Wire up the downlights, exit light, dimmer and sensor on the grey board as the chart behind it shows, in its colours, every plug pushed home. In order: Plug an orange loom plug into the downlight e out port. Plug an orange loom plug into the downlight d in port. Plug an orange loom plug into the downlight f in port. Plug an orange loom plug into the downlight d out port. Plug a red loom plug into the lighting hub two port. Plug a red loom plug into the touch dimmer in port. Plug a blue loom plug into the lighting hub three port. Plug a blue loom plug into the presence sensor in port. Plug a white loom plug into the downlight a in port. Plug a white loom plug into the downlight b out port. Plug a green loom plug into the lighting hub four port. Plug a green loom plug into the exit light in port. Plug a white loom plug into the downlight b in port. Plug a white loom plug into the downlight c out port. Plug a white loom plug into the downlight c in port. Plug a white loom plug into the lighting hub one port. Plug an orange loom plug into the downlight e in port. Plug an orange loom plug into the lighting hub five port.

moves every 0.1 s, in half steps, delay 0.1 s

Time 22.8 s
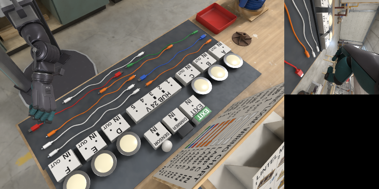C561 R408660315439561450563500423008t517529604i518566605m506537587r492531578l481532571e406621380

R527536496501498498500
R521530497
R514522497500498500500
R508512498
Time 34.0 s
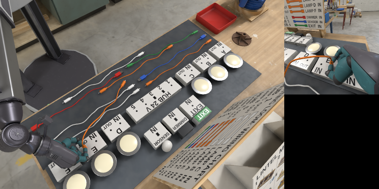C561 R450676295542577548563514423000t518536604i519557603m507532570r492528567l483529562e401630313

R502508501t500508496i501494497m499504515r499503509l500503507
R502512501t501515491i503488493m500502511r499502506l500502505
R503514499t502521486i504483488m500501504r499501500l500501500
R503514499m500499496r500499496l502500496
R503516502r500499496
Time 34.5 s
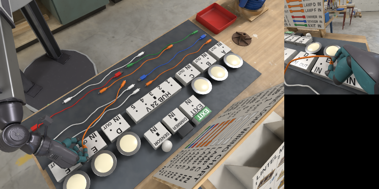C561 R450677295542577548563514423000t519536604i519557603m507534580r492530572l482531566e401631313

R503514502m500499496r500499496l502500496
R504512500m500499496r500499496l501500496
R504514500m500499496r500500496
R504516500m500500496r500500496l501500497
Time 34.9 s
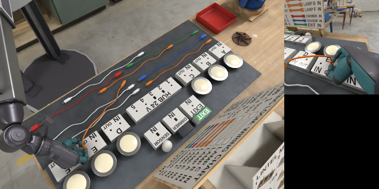C561 R450678295542577548563514423000t519536604i519557603m507533576r492529568l482530561e401632313

hold
hold
R503514502
hold
R504512500
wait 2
R503502499t501511494i502491495m500500499
Rt500499500i500499500m500500501l500500501
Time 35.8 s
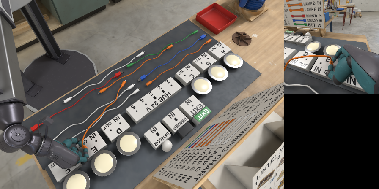C561 R450678295542577548563514423000t519536604i519557602m507533571r492529564l483530557e401632313

R503502502i499501500m500500501l500500501
R503502502m500500501l501500500
Rt500499500i500501500l501500500
Ri500501500m500500499
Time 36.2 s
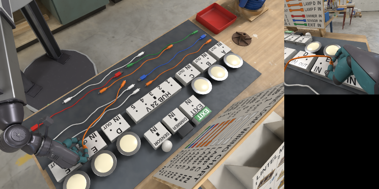C561 R450678295542577548563514423000t519534604i519559603m507533572r492529564l482530557e401632314

Rt499495501i499505501m500500501r500500501l500500501
Rt498491500i498510502m500501503r500501507l501499504
Rt499491501m500502511r499501506l500501508
Rt499497499i499504501m500502507l500501506
R499496497t500500499i500501501m500501504r499501507l500501504
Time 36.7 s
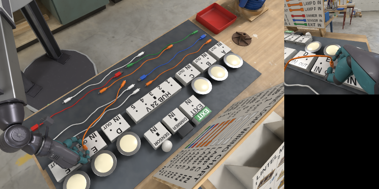C561 R450678295542577548563514423010t518526605i518568605m507533576r492529569l482530561e401632314

R492480490t499498499i499504500m500501503r500502507l500502505
R481460485t499494501i499507500r500501504
R466446495t499491503i499510501m500501503r500501502l500502505
R453444515t498489506i498510506m499501503r500500501
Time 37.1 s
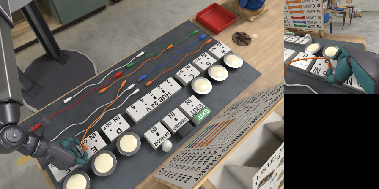C561 R448674294542577548563514423016t517523604i517572605m507535582r492531577l482532568e399628312

R442458542t498489510i498511511m499501504l500500502
R438472563t499489512i499510513
R439478577t500492510i500507510
R448482581500498500500
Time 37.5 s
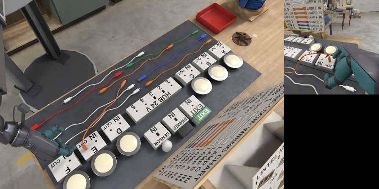C561 R436664301542577548563514423037t515509615i515587617m506536586r492531578l482532570e388620321

R475488586500496500500
R507494590497494501500
R537502588494492501500
R557506582493492500500
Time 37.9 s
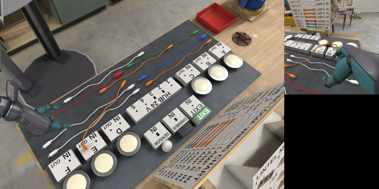C561 R430661320541578547564512424043t515505621i515590622m506536586r492531578l482532570e383617339

R566508578493492500500
R567508576493490500500
R567508576491490499500
R566508578491492499500
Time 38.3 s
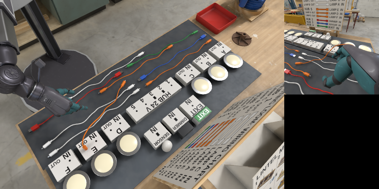C561 R443663337538581545569508428043t515505621i515590622m506536586r492531578l482532570e393618355

R566506578491492499500
R565510577492492497500
R562520573494494498500
R558530568496494500500
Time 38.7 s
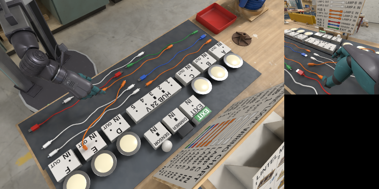C561 R455664352536583542573503431043t515505621i515590622m506536586r492531578l482532570e404619370

R549536557496496500500
R537538543
R527532529500498500500
R517524518
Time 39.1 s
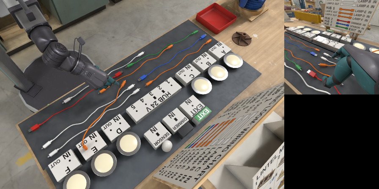C561 R467672366535585540575501434043t515505621i515590622m506536586r492531578l482532570e412625381

R509512508
R503504502
hold
hold
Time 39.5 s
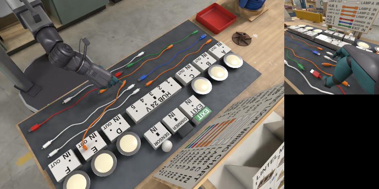C561 R470675369534585541576501435043t515505621i515590622m506536586r492531578l482532570e414627383

R506504494497494501500i500500499
R513510491494488501500t500504494i500496494
R521516490493482503500t500508489i500493489
R525518487492478505500t500511487i501491485
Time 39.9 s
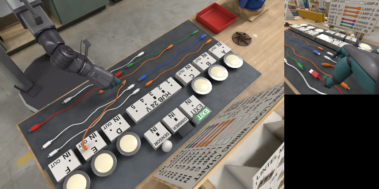C561 R471677368531586540579500439039t516508618i515587618m506536586r492531578l482532570e416628381

R523516486492478505500t501510490i502490489
R520516487492480505500t502510493i502490494
R515512491495486504500t501510496i501490498
R512508493496490502500t500505498i500495499
